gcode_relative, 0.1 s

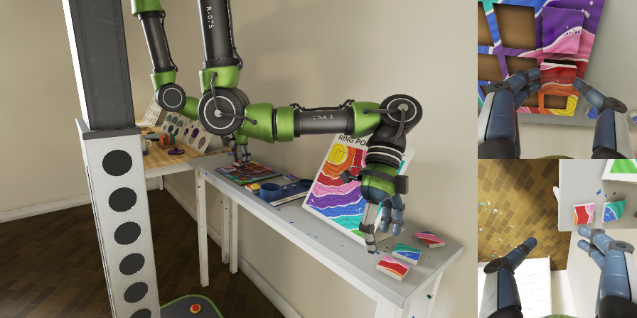R 288 -530 120, 10 -14 -98, 99 9 9, 63, tips 0 -41 146, 12 39 147, -12 39 147. L 463 233 44, 0 -2 -100, 2 100 -2, 47, tips 0 32 145, 12 -32 147, -12 -32 147. Base. Camera -198 -737 420, 53 79 -30, 83 -56 0

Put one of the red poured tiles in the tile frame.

T2 G91 G1 X-0.5 Y0.2 Z-0.7 A0.0 B0.0 C0.0 S32.9
